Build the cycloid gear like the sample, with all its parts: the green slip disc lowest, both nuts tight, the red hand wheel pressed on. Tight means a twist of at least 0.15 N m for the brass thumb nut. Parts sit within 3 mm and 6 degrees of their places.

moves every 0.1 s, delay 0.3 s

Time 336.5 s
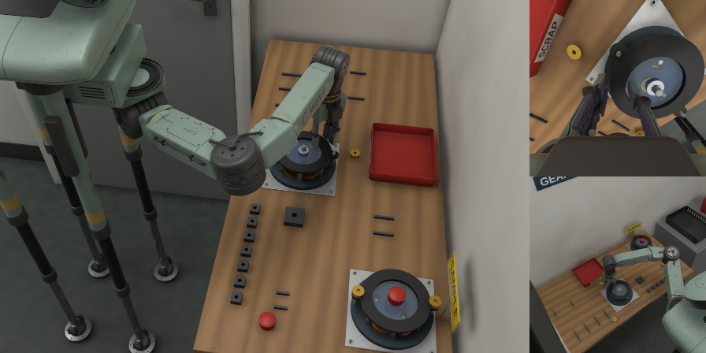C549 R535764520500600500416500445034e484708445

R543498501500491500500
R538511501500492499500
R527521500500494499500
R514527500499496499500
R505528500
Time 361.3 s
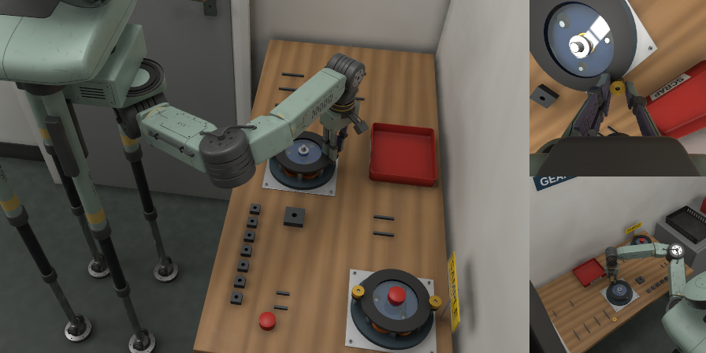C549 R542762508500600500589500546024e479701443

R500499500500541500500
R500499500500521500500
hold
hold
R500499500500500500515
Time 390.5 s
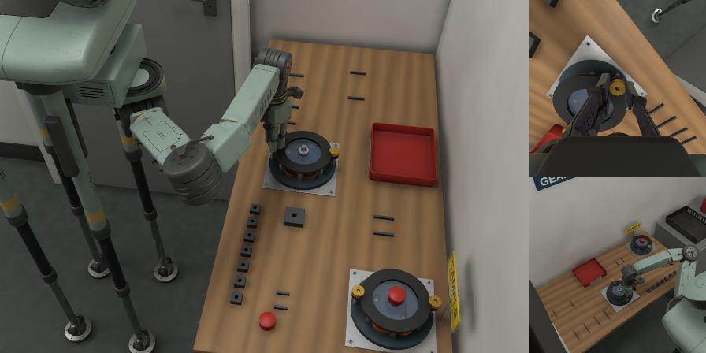C549 R502762514500600500450500587024e464700432

R500501500500550500500e501502500
R500501500500551500500e500500500
R500501500500551500500e501502500
R500501500500551500500e500500500
R500501500500550500500
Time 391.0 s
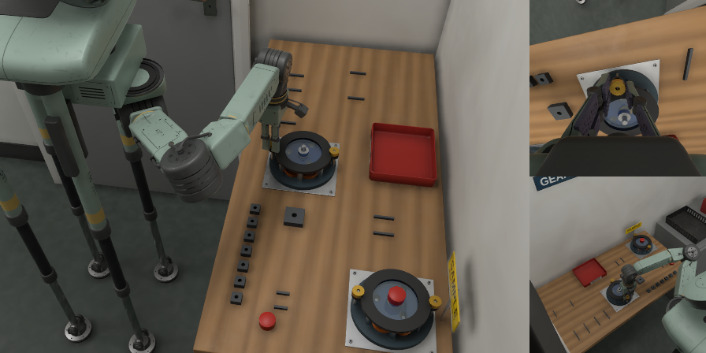C549 R502762514500600500541500591024e463700433

R500501500500550500500e497491502
R500501500500547500500e500500500
R500501500500529500500
hold
R500501500500501500500
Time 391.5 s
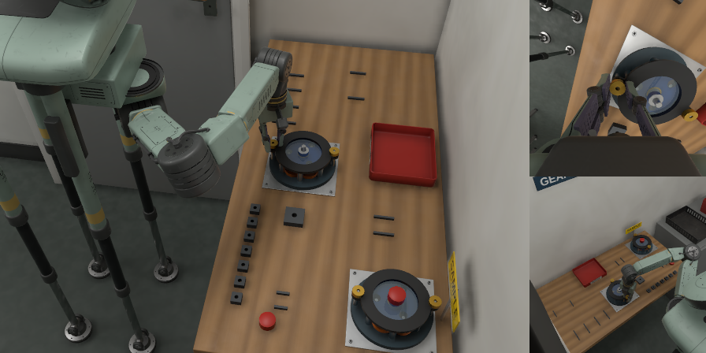C549 R502762514500600500598500518024e462697433

hold
R500501500500500500514
R500501500500500500508
R500500500
hold
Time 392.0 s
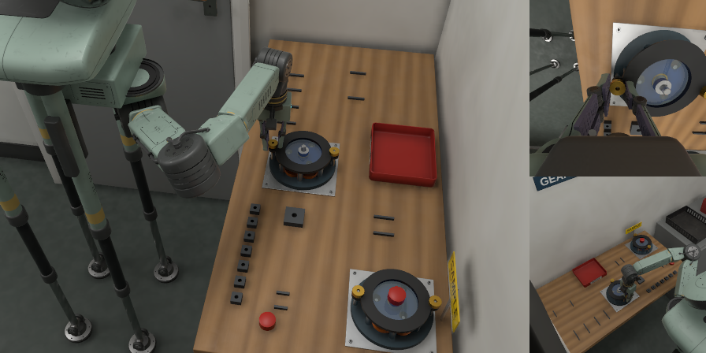C549 R502762514500600500600500492024e462697433

R500499500500496500500
R500500500500477500500
R500500500500457500500e509522496
R500500500500448500500
R500500500500447500500
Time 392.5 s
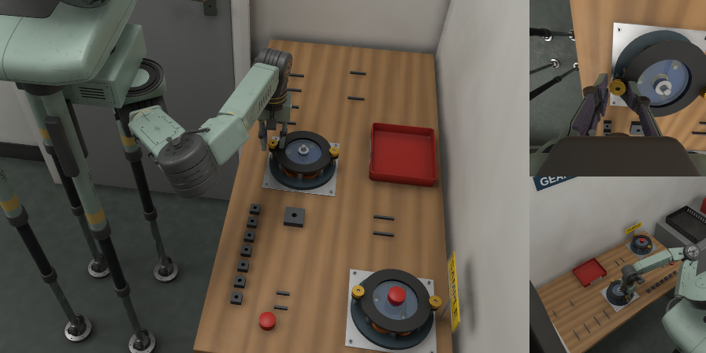C549 R502762514500600500600500499032e463698433

R500500500499447500500
R500501500499447500500e511525499
R500501500500446500500
R500500500500447500500e504511500
R500500500500448500500e501501501
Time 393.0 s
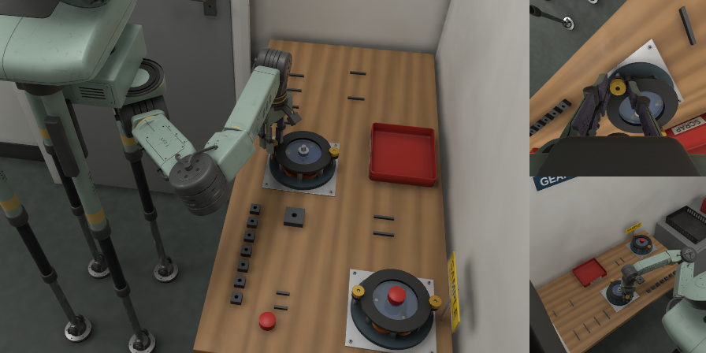C549 R502762514500600500557500582032e468712431

R500500501500447500500e499496500
R500500500500447500500e499498500
R500500500499447500500e501502499
R500500500500447500500e500499501
R500500500500446500500
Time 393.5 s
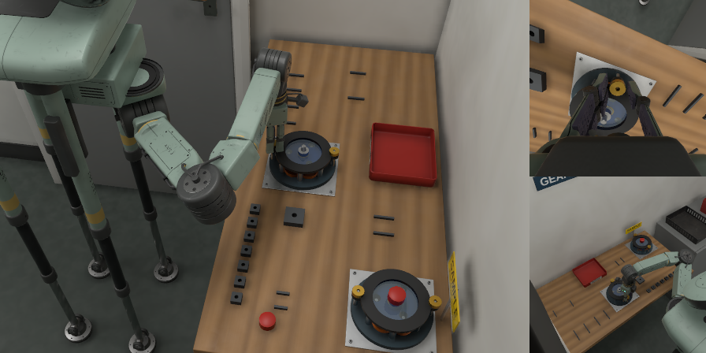C549 R502762514500600500470500595032e469715431

R500500499500447500500e499499500
R500500500500446500500e500498501
R500500500500447500500e498495500
R500500500500447500500e500501500
R500500500499446500500e501500500
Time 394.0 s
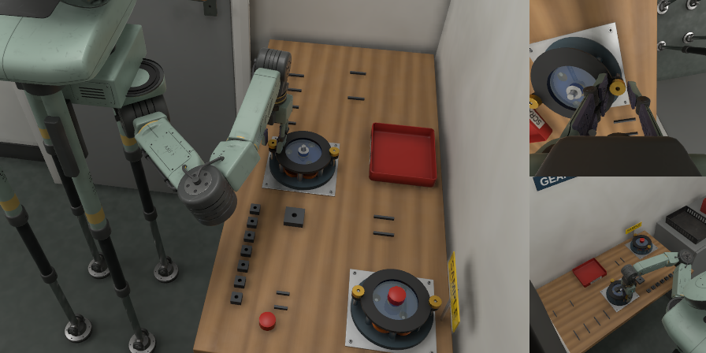C549 R502762514500600500403500525032e469715431

R500500500500447500500e501499502
R500500500500448500500e500503499
R500500500500446500500e499498500
R500500500500446500500
R500500500499450500500e500498500
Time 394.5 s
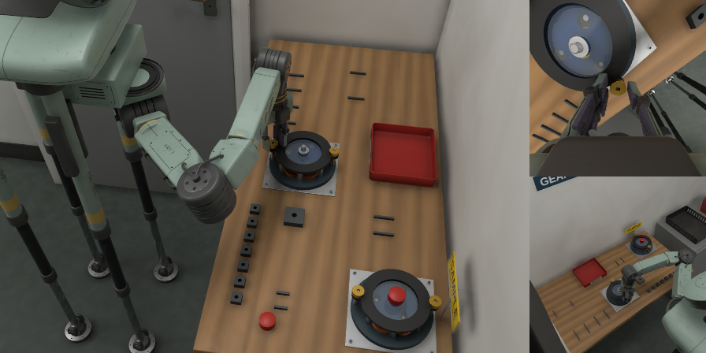C549 R502762514500600500427500431032e469715431

R500500500500469500500e497490501
R500500500
R500500500500499500500
R500500500500500500483
hold
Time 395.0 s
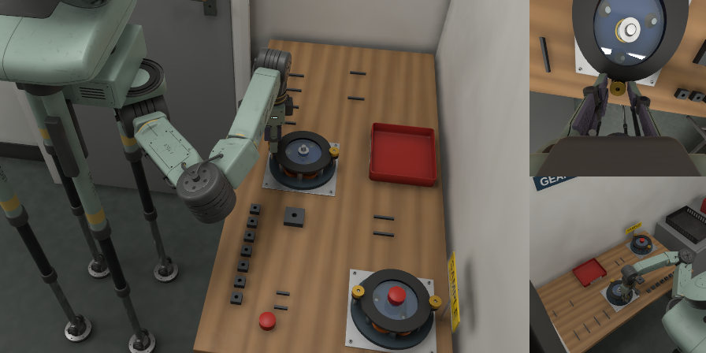C549 R502762514500600500507500400032e469714431

hold
hold
hold
hold
hold
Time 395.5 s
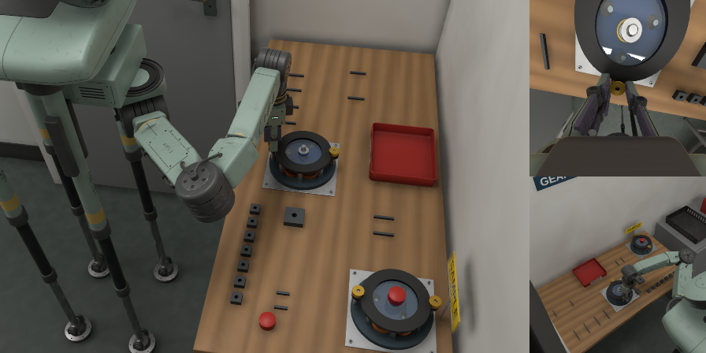C549 R502762514500600500508500400025e469713431

hold
R500500500500504500500
R500500501500523500500
R500500501500542500500
R500500500500552500500
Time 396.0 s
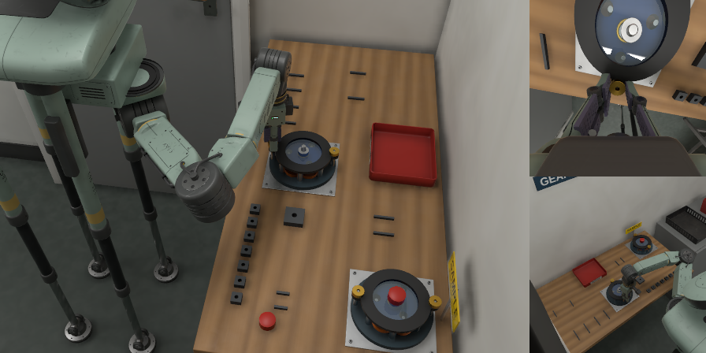C549 R502762514500600500507500400024e469713431

R500500500500553500500
R500500500500554500500
R500500501500552500500e494485502
R500500500500554500500e497493501
R500500500500554499500e499499500
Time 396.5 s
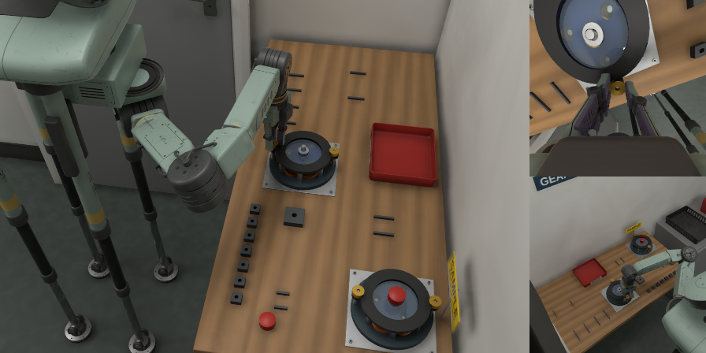C549 R502762514500600500438500421024e465704432

R500500500500553499500e499498500
R501500500500554500500e500500499
R501500500500554500500e500499500
R500500500500554499500e501504499
R500500500500553499500e499499500
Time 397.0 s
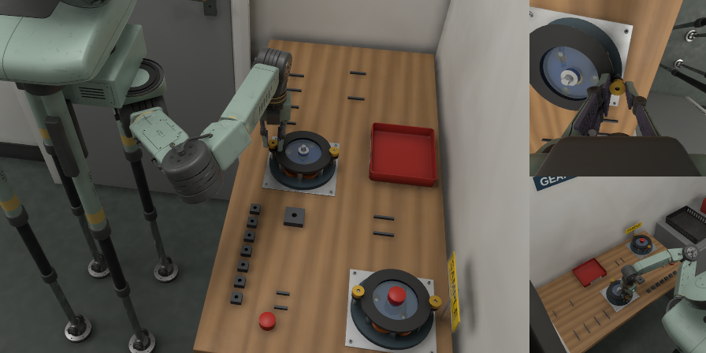C549 R502762514500600500400500510024e464700433

R500500500500552500500e500501500
R500500500500554500500e499497501
R500500500500553500500e500500500
R500500500500553500500e499497500
R500500500500553500500e500501499
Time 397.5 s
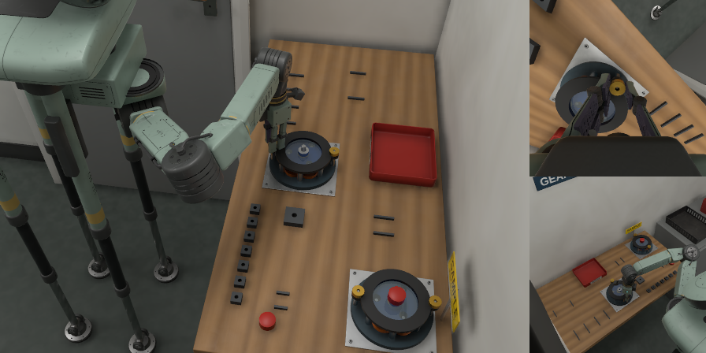C549 R502762514500600500456500590024e464700432

R500500500500553499500e500501500
R500500500500553500500e501503499
R500500500500554500500e499499499
R500500500500554500500e500500500
R500500500500554500500e497493501
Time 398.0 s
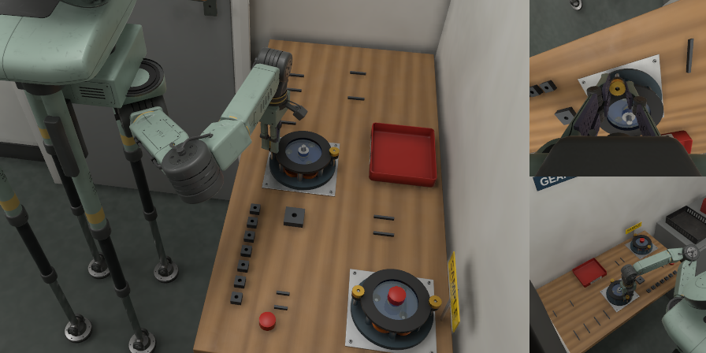C549 R502762514500600500552500585024e464700433

R500500500500549500500
R499500500500531500500
hold
hold
R500500500500500500500
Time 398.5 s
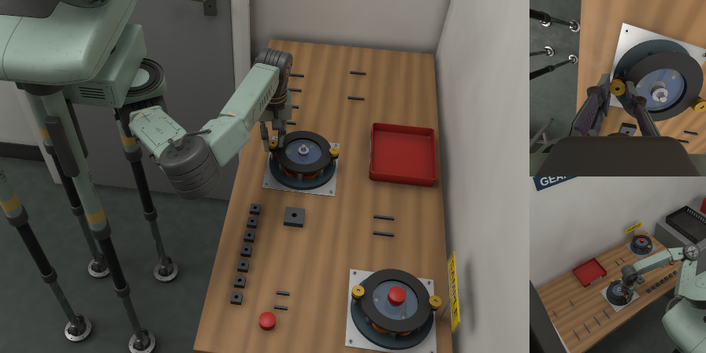C549 R502762514500600500600500502024e462696433

R500500500500500500515
R500500500500500500508
hold
hold
R500500500500496500500
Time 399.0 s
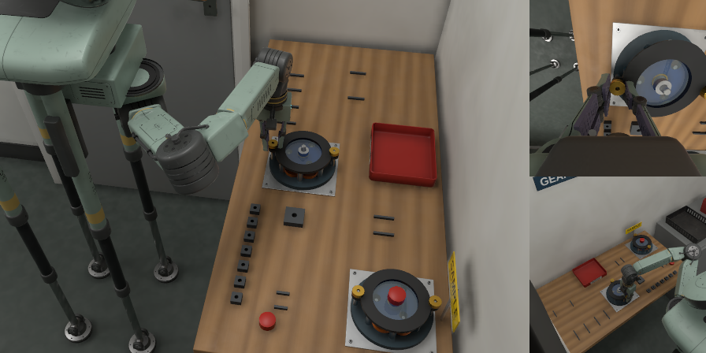C549 R502762514500600500600500492025e462695434

R500500500500477500500
R500500500500457500500e508523494
R500501500500449500500
R500501500500446500500
R500500500500446500500
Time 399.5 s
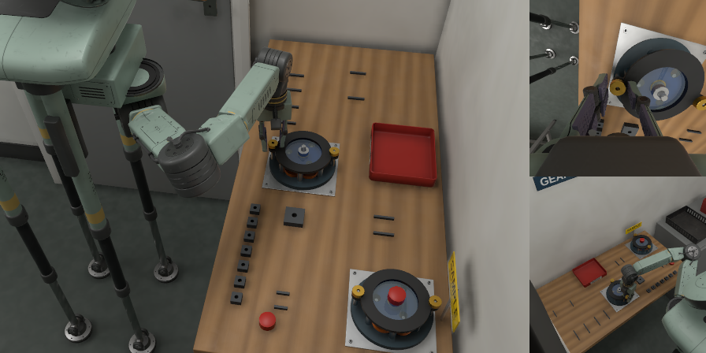C549 R502762514500600500599500516032e462697433

R500500500500447500500e510524499
R500500500499447500500
R500500500499446500500
R500500500500447500500e502506500
R500500500500447500500
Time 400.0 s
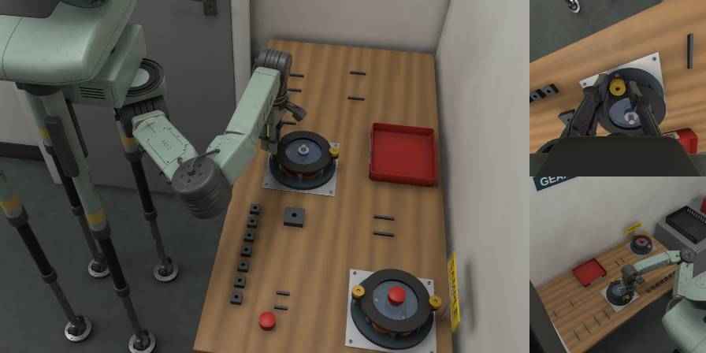C549 R502762514500600500539500592032e467710431

R500500500500446500500e499497500
R500500500500447500500e499498500
R500500500500447500500e499498500
R500500500500447500500e500500500
R500500500500446500500e501503500
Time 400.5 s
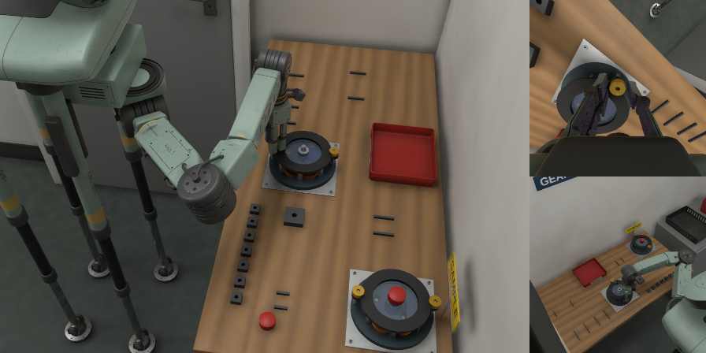C549 R502762514500600500442500582032e469715431

R500500500500447500500e499498500
R500500500500447500500
R500500500500447500500e500500500
R500500500500447500500e500500500
R500500500499446500500e498492500
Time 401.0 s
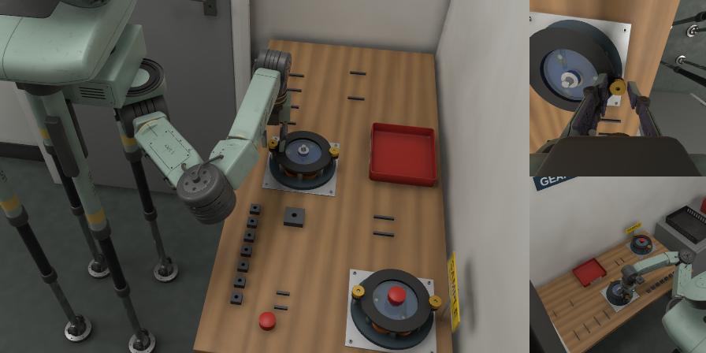C549 R502762514500600500400500494032e469715431

R500500500500447500500
R500500500500447500500e500500500
R500500500500447500500e500498501
R500500500499451500500
R500500500500469500500
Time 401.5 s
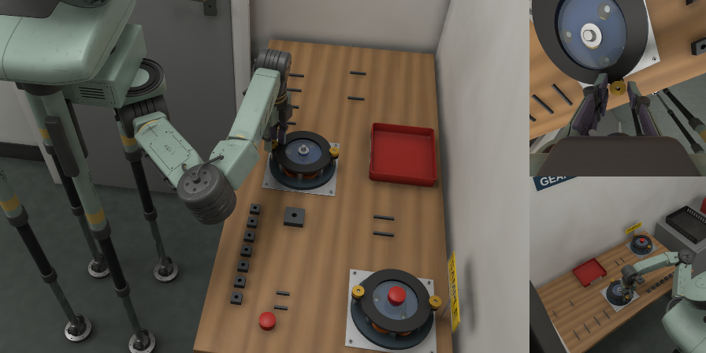C549 R502762514500600500453500412032e469715431

R500500500500490500500
hold
R500500500500500500483
hold
hold
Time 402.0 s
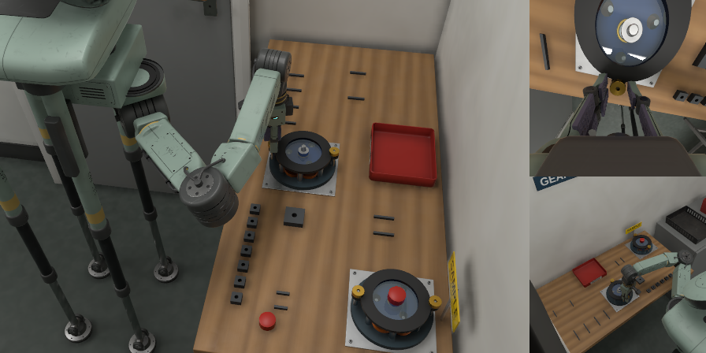C549 R502762514500600500508500400032e470718431

hold
hold
hold
hold
hold
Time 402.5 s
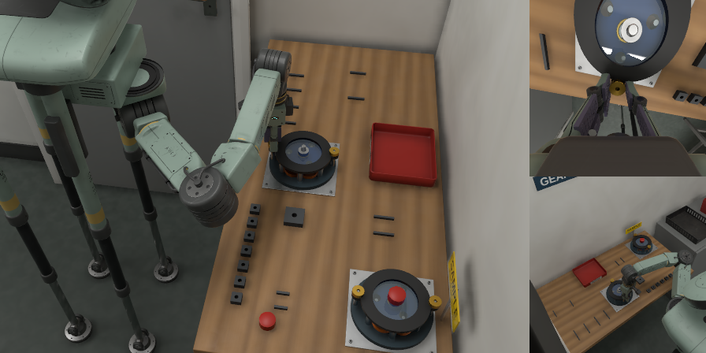C549 R502762514500600500508500400024e470718431

R500500500500503500500
R500500500500522500500
R500500500500543500500
R500500500500552500500
R500500501500553500500e491475501
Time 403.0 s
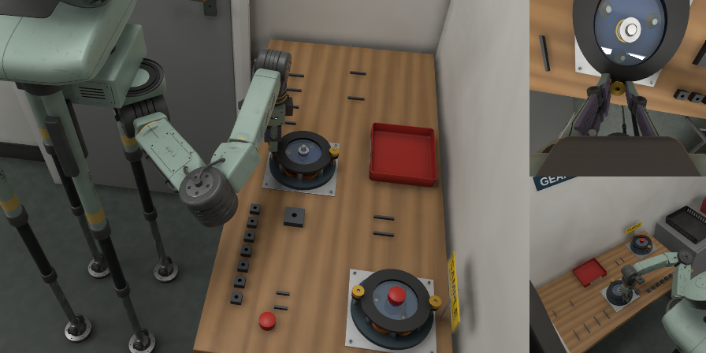C549 R502762514500600500502500400024e470717431

R500500501500554500500
R500500500500554500500
R500500500500554500500
R500500500500554499500e496490501
R500500500500552499500e498495501
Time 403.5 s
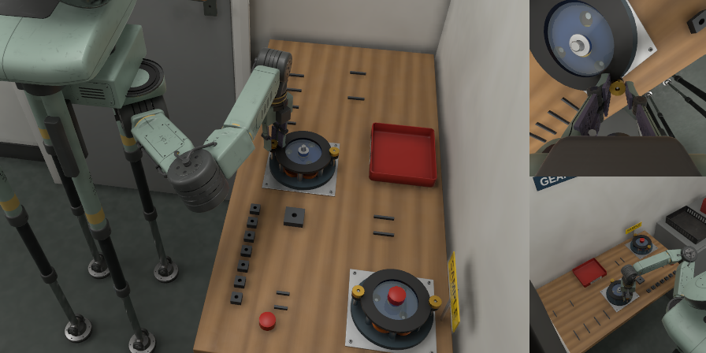C549 R502762514500600500418500442024e466706432

R500500500500552500500e500500500
R500500500500554500500e500502499
R500500500500554499500e501504499
R500500500500554499500e499499500
R500500500500553500500e500500500
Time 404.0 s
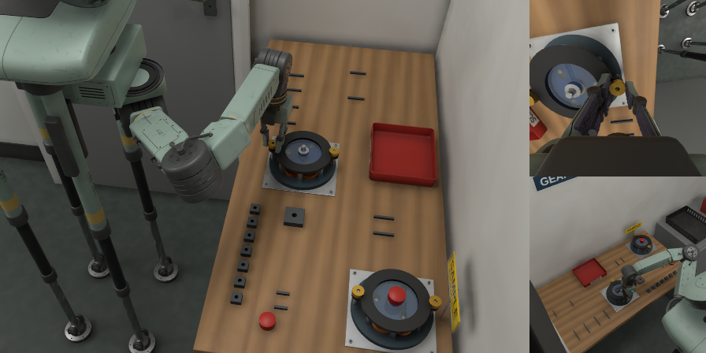C549 R502762514500600500408500539024e464700433

R500500500500553500500e499498500
R500500500500553500500e500500500
R500500500500553500500e499498500
R500500500500554500500e500500500
R500500500500553500500e499498500
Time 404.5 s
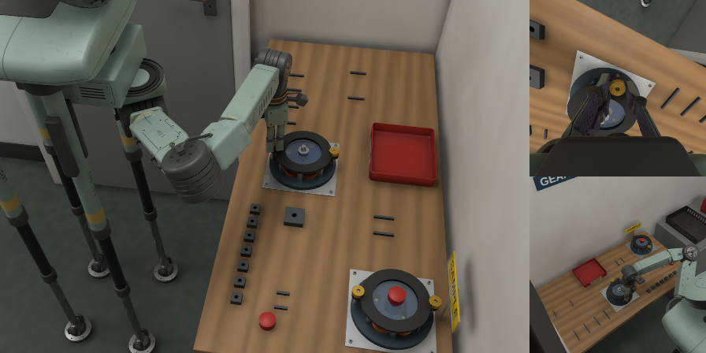C549 R502762514500600500484500599024e464700433

R500500500500553500500e500500500
R500500500500554500500e501503499
R500499500500554500500e500502499
R500499500500553500500
R500499500500550500500e492480504
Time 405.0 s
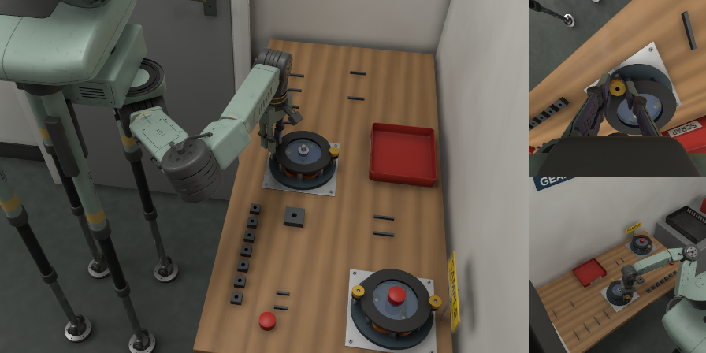C549 R502762514500600500582500557024e464700433

R500499500500531500500
R500499500500511500500
hold
hold
hold
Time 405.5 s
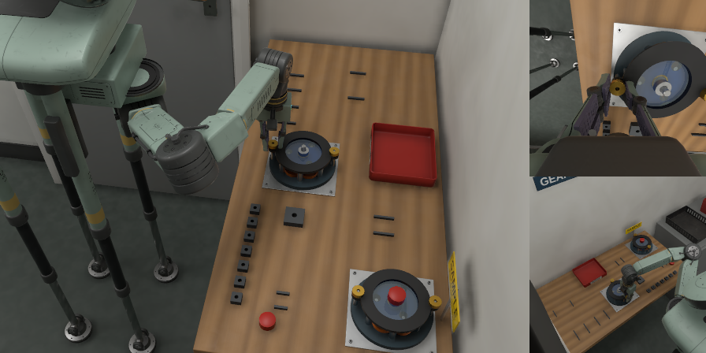C549 R502762514500600500600500493024e462694434

hold
hold
R499498500
hold
hold
R499499500500500500515
R500499500500500500508
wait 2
R500500500500488500500
R499500500500467500500
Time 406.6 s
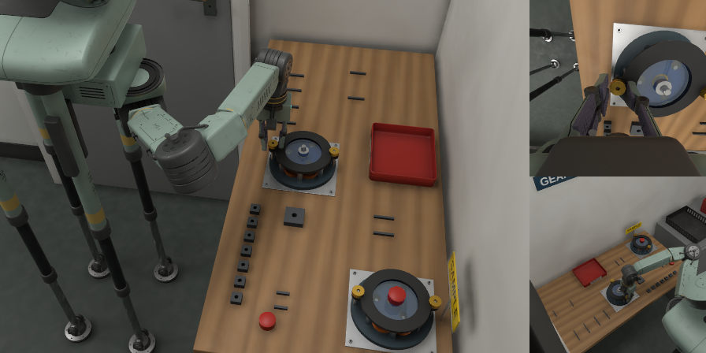C549 R502762514500600500600500493032e461694434

R500501500500452500500e509525494
R500501500500448500500
R500500500500446500500
R500500500499446499500
R500500500499447499500e510523499
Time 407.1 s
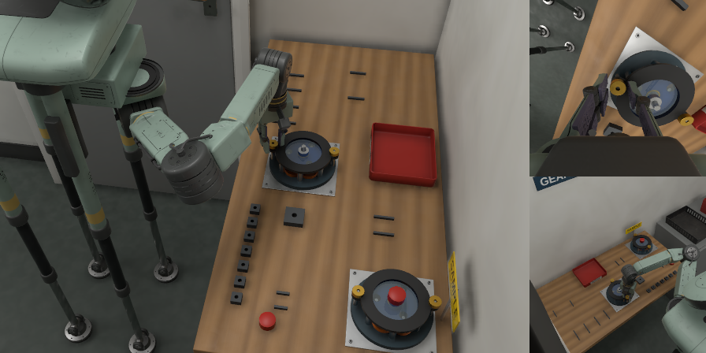C549 R502762514500600500590500544032e464700432

R500500500500447500500
R500500500500447501500e506515500
R500500500500447500500e502504501
R500500500499447500500e503503501
R500500500499447500500e500497500
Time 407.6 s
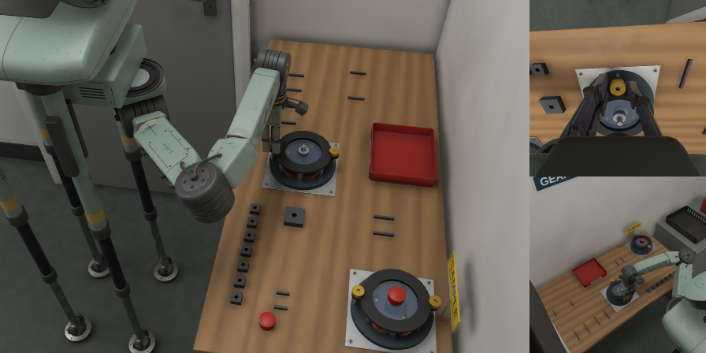C549 R502762514500600500509500600032e468714431

R501500500500447500500
R500500500500447500500e499499500
R500500500500446500500e499498500
R500500500500447500500e500500500
R500500500500446500500e500501500
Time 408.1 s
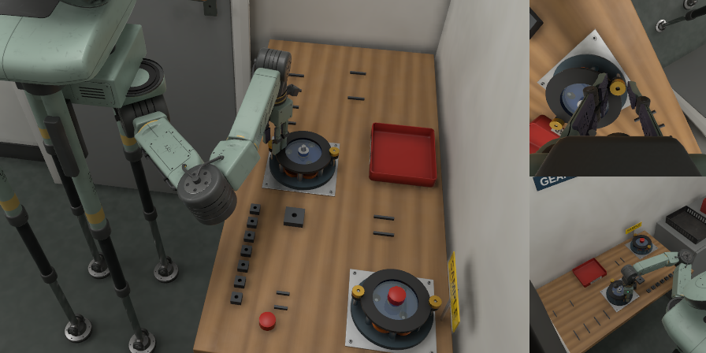C549 R502762514500600500415500552032e469715431

R500500500500446500500e500499501
R500500500500446500500e498496500
R500500500499447500500
R500500500499448500500e501500500
R500500500500447500500e500501500
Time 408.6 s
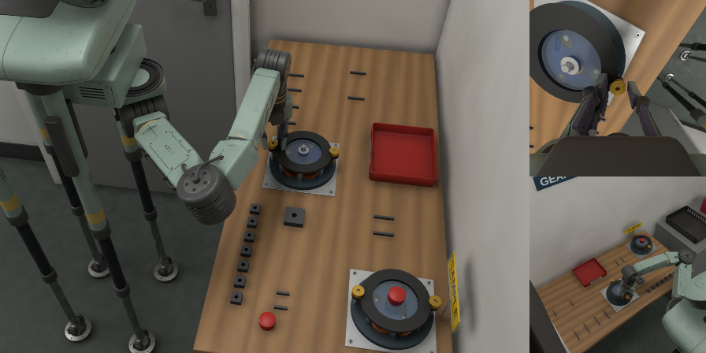C549 R502762514500600500407501464032e469715431

R500500500500447500500e499498500
R500500500500447500500e500501500
R500500499499460500500
R500500500500480500500
hold
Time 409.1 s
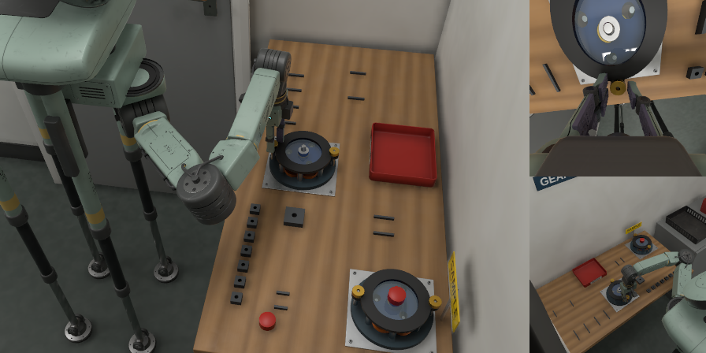C549 R502762514501600500481500402032e469715431

hold
R500500500499501500483
hold
hold
hold
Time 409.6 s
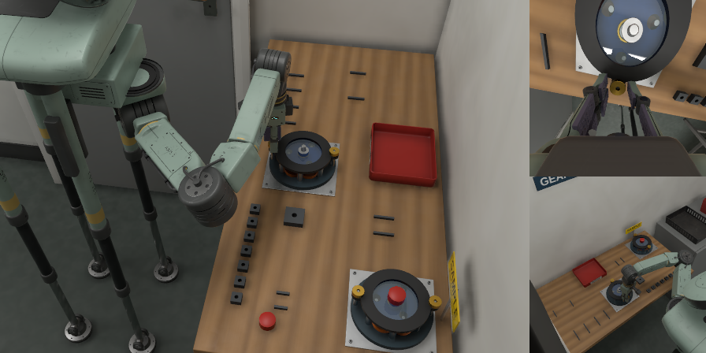C549 R502762514501600500508500400032e470717431

hold
hold
hold
hold
R500500500501512500500
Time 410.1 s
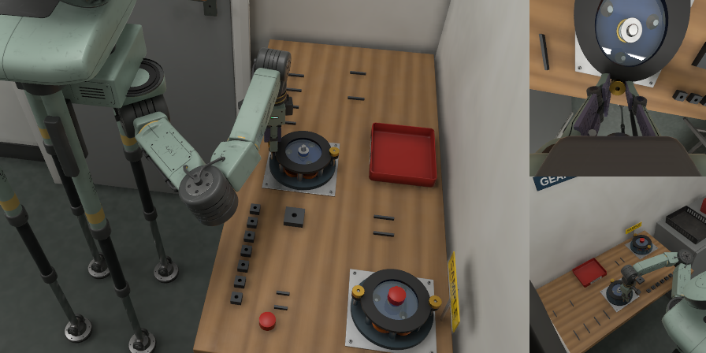C549 R502762514501600499508499400024e470717431

R500500500501533500500
R500500500501548500500
R500500500501554500500
R500500500500554500500e490473502
R500500500500553500500
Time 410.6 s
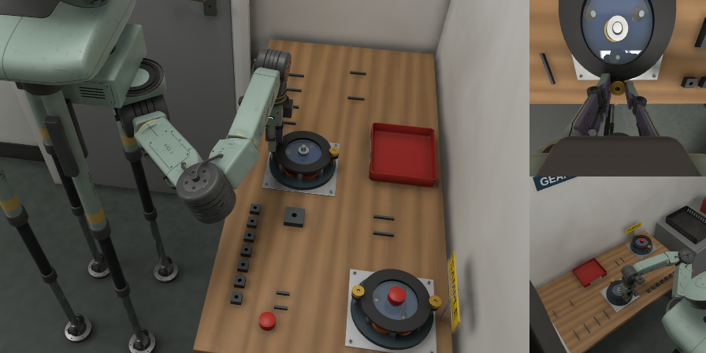C549 R502762514500600500466500406024e468712431

R500500500500554500500
R500500500500554500500e496489502
R500500500500553500500e498495501
R500500500500552499500e500500500
R500500500500553499500e499498500
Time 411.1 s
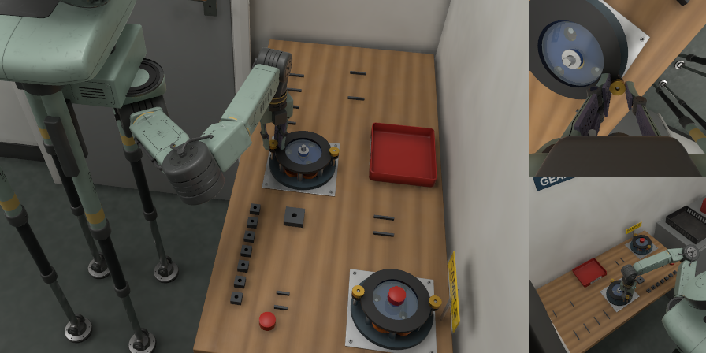C549 R502762514500600500404500471024e464701432

R500500500500553500500e500501500
R500500500500553500500e499500500
R500500500500554499500e501504499
R500500500500554499500e499499499
R500499500500554500500e501501500
